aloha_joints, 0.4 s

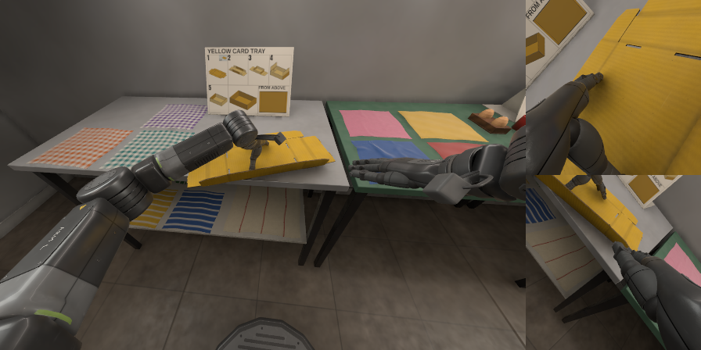R joints 110 71 -79 135 82 -75 44, 408 -213 954, 0 0 -100, 93 38 0, 29, tips 56 103 74, 26 141 100, 5 154 102, -18 145 97, -40 123 85. L joints 84 24 -70 81 48 -75 46, 650 84 835, -1 1 -100, -99 13 1, 96, tips 11 37 106, 28 -141 101, 18 -147 106, -17 -141 102, -30 -124 85. Torso joints 182. Base. Head 6 36. Camera 161 8 1265, 70 9 -71, 10 -99 -2
[1.470, 0.417, -1.219, 1.412, 0.830, -1.316, 0.804, 1.00, 0.011, 0.037, 0.106, 0.028, -0.141, 0.101, 0.018, -0.147, 0.106, -0.017, -0.141, 0.102, -0.030, -0.124, 0.085, 1.923, 1.235, -1.382, 2.349, 1.432, -1.315, 0.776, 0.30, 0.056, 0.103, 0.074, 0.026, 0.141, 0.100, 0.005, 0.154, 0.102, -0.018, 0.145, 0.097, -0.040, 0.123, 0.085, 0.182, 0.000, 0.000, 0.000, 0.106, 0.627]

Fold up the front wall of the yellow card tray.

[1.470, 0.322, -1.238, 1.362, 0.693, -1.498, 1.119, 1.00, 0.015, 0.036, 0.107, 0.026, -0.141, 0.100, 0.015, -0.140, 0.113, -0.017, -0.141, 0.102, -0.030, -0.124, 0.085, 1.924, 1.234, -1.382, 2.347, 1.433, -1.316, 0.775, 0.30, 0.056, 0.103, 0.074, 0.027, 0.143, 0.097, 0.005, 0.154, 0.102, -0.018, 0.144, 0.098, -0.039, 0.123, 0.085, 0.181, 0.000, 0.000, 0.000, 0.107, 0.627]
